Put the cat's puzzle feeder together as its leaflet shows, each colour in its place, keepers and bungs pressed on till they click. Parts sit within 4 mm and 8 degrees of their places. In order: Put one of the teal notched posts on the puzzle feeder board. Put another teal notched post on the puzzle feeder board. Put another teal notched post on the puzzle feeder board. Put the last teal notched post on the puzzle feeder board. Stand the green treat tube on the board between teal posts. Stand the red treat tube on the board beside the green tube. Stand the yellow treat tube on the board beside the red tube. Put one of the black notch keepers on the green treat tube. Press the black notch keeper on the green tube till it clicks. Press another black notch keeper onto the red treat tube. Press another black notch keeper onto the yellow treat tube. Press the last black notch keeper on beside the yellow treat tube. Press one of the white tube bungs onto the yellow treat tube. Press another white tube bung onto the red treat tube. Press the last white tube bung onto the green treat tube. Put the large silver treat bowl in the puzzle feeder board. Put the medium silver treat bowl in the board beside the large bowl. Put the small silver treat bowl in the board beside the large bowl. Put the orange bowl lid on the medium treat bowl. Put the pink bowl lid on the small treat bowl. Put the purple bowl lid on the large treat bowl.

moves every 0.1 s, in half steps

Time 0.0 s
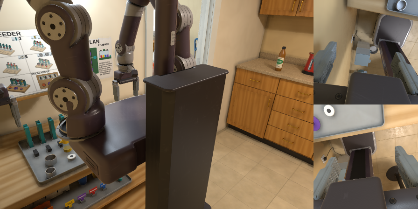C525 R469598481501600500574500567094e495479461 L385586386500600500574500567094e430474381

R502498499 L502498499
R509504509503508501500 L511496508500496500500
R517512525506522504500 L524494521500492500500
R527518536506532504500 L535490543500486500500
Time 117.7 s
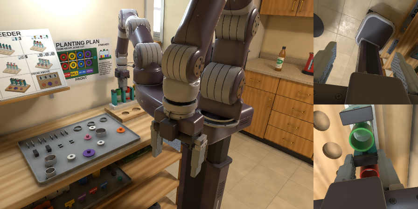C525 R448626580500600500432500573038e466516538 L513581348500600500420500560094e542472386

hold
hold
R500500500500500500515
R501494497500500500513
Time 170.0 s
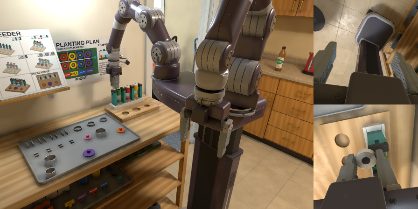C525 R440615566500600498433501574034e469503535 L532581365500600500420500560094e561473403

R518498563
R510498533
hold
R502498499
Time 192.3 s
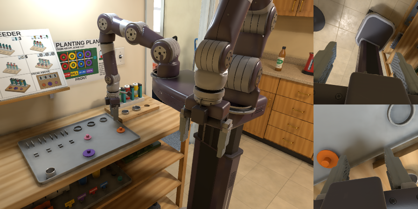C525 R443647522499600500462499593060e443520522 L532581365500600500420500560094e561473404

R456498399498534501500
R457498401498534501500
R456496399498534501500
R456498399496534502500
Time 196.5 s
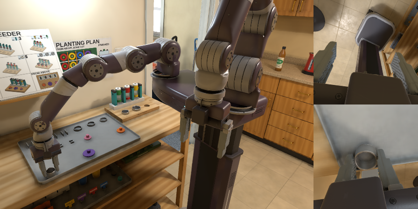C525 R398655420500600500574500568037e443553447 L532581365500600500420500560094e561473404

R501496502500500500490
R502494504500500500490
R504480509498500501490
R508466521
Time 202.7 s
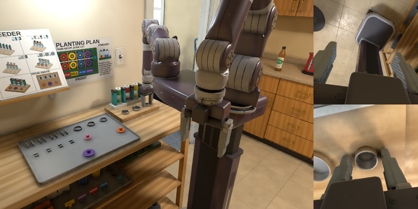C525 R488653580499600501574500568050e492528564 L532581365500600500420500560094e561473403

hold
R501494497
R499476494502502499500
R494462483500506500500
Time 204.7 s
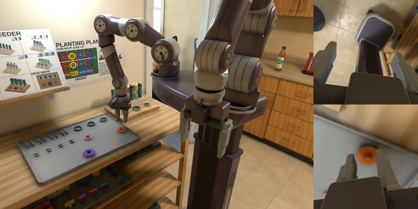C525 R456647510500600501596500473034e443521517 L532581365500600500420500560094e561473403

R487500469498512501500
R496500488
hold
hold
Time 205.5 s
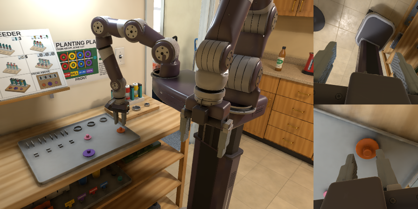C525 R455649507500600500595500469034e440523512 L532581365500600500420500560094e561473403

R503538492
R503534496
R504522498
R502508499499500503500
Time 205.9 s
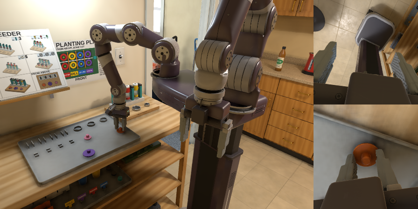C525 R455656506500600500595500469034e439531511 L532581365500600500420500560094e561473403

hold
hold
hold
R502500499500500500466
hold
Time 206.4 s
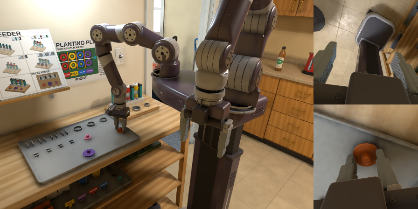C525 R455656506499600500595500469022e439531512 L532581365500600500420500560094e561473403

hold
hold
R502490504
R501476511
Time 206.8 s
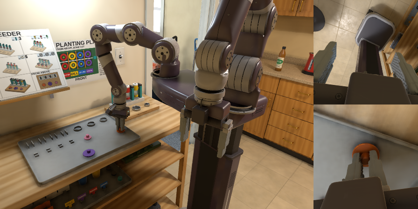C525 R455655506500600500595500469014e439531512 L532581365500600500420500560094e561473403

R502468530
R504470558
R504474581
R503476592
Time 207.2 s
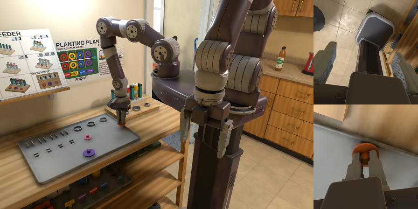C525 R455649517499600499595501469014e445523523 L532581365500600500420500560094e561473403

R503476595
R503474595
R503474590
R503474590
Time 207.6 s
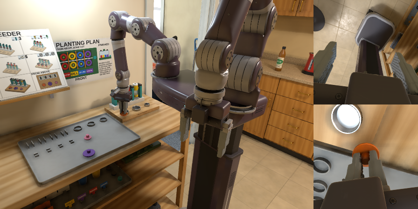C525 R456644537499600499595501469014e457517537 L532581365500600500420500560094e561473403

R502478580
R502482562502500499500
R499488538
R498494519
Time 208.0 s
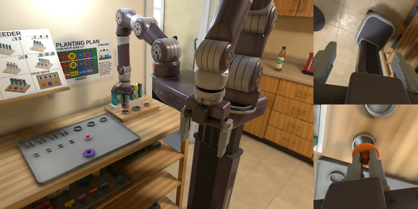C525 R456641550500600500595500469014e463515543 L532581365500600500420500560094e561473403

hold
hold
R501498497
hold
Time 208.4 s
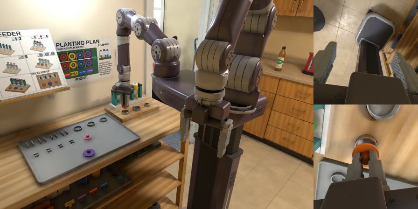C525 R456641551500600501595500469014e463515543 L532581365500600500420500560094e561473403

hold
R501510497
R501524493498500501500e500526500 Le500498500
R501528493
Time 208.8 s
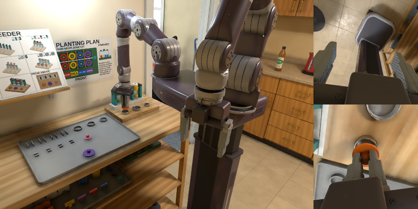C525 R456644551500600500595500469014e462517544 L532581365500600500420500560094e561472403

R500522496
R501518497
R502516499
Re512512492
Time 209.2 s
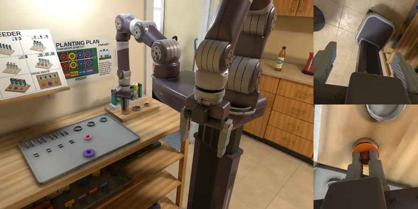C525 R456648551500600500595500469014e461522545 L532581365500600500420500560094e561472403

R502500499e513506489
Re513504487
Re513504487
hold
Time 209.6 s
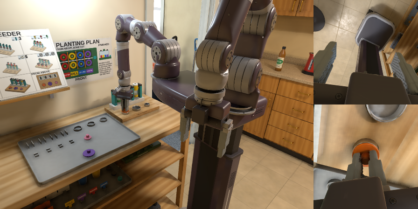C525 R456648551500600500595500469014e461522545 L532581365500600500420500560094e561473403

hold
R501498497500498500518
hold
R502498499500500500500
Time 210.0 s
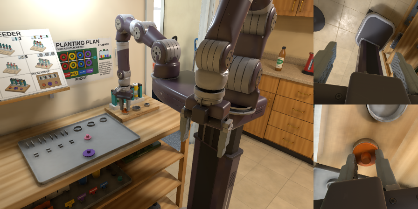C525 R456648551500600500595500470032e461522545 L532581365500600500420500560094e561472403

hold
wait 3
R501498497
hold
R500486496
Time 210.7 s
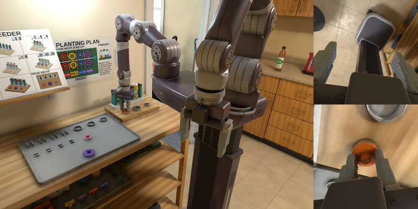C525 R456648551500600500595500470032e461522545 L532581365500600500420500560094e561472403

R497466495
R487462479498500501500
R474478453
R459494431
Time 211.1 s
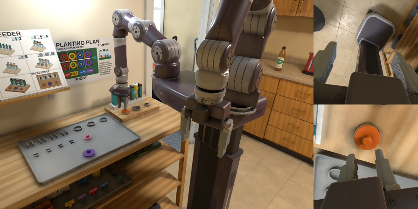C525 R451643544500600500595500470032e459516540 L532581365500600500420500560094e561473403

R450504418
R446506406
R446506402
R453506410
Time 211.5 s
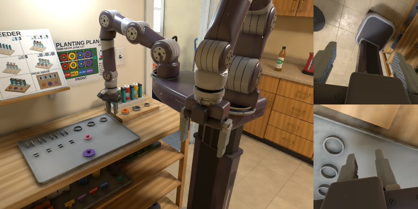C525 R439644526500600500595500470032e447517525 L532581365500600500420500560094e561472403

R475504445
R495502480
R505500497
R507500501500500500500
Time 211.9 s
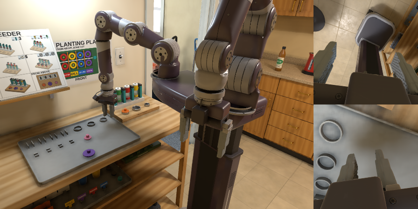C525 R437644521500600499595500470032e443517519 L532581365500600500420500560094e561472403

R490502476
R464502437
R447504412
R441504404
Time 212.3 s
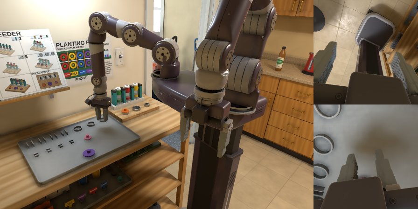C525 R429645509501600500595500470032e439518509 L532581365500600500420500560094e561472403

R446506404
R446504406
R453502419
R462500436
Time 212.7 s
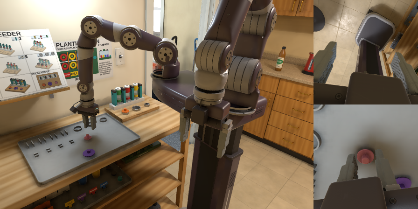C525 R418646491501600501595500470032e435521491 L532581365500600500420500560094e561472403

R478500460
R489500483
R498498496
hold
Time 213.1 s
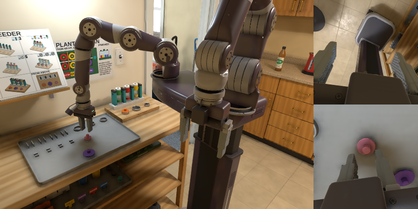C525 R415646487500600500595500470032e435522487 L532581365500600500420500560094e561472403

hold
hold
hold
R503498501
R504498503
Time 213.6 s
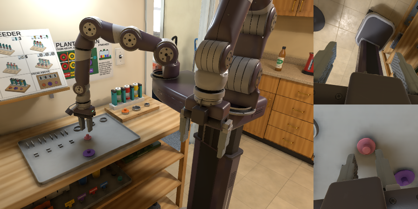C525 R415647487500600500595500470032e435522487 L532581365500600500420500560094e561472403

hold
hold
R502500499
R504516498
R503532496
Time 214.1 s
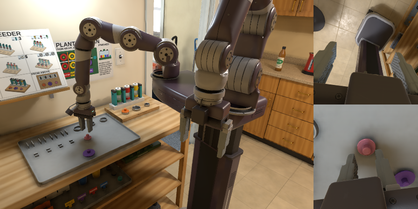C525 R415647487500600500595500470032e435523488 L532581365500600500420500560094e561472403

R503538496
R502532499
R503522501
hold
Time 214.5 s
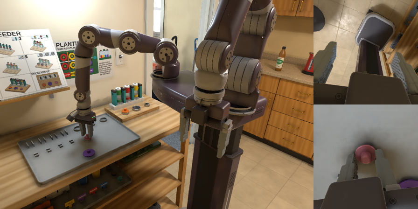C525 R416655487500600500595500470032e433530487 L532581365500600500420500560094e561472403

R503500501
hold
R502498499500500500468
hold
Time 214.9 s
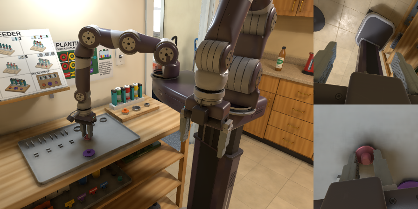C525 R416655487500600500595500470015e433531487 L532581365500600500420500560094e561472403

hold
hold
R505496502
R508480507
R514462515
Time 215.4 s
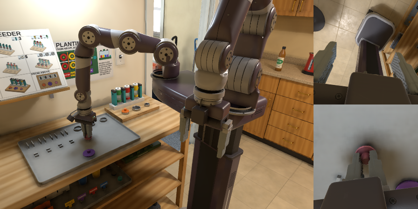C525 R416654487500600500595500470014e433529488 L532581365500600500420500560094e561473403

R529450537
R546448557
R558446572
R563448576
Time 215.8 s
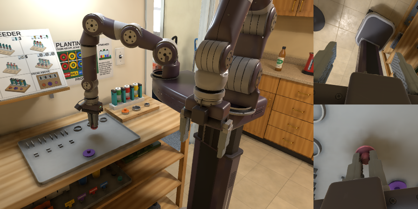C525 R424644498500600500595500470014e437518497 L532581365500600500420500560094e561472403

R564454580
R567462581
R566472583
R570480586
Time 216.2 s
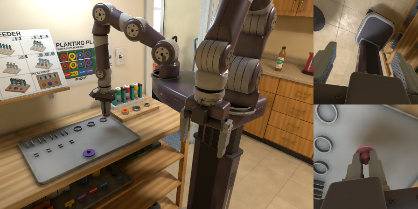C525 R436636513500600500595500470014e445509513 L532581365500600500420500560094e561473403

R568488587
R568494587502500499500
R566496588
R566498588
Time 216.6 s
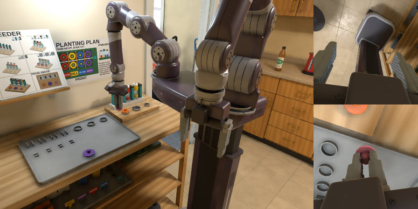C525 R452634533500600500595500470014e456507531 L532581365500600500420500560094e561473403

R568500587
R570500586
R570502586
R568506587
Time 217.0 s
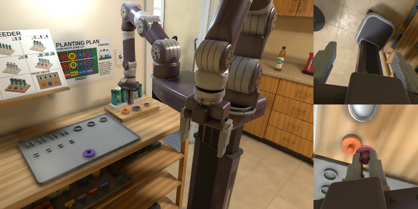C525 R464634549500600500595500470014e471508545 L532581365500600500420500560094e561472403

R566508588
R565510590
R565514590
R564518584
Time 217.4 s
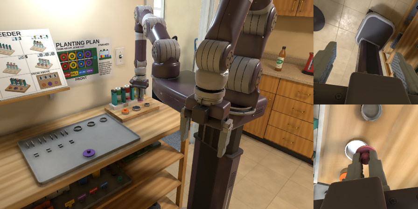C525 R479637570499600499595500470014e485512556 L532581365500600500420500560094e561472403

R555516566
R541512547
R521506525
hold
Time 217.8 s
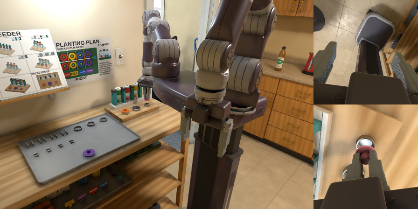C525 R488640580499600499595500470014e494517560 L532581365500600500420500560094e561473403

R500498500
hold
hold
R501498497
R500498496
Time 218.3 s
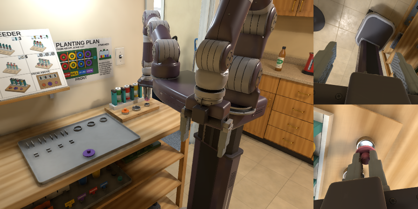C525 R488641581500600500595500470014e494517561 L532581365500600500420500560094e561472403

hold
hold
hold
R500510496
R500524496
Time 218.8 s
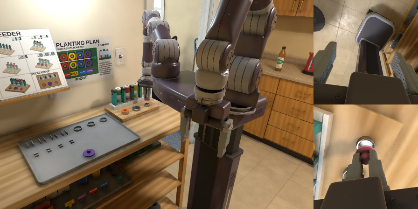C525 R488641580500600500595500470014e493517561 L532581365500600500420500560094e561472403

R498528496502498499500
R499524498
R500520496
R501514497
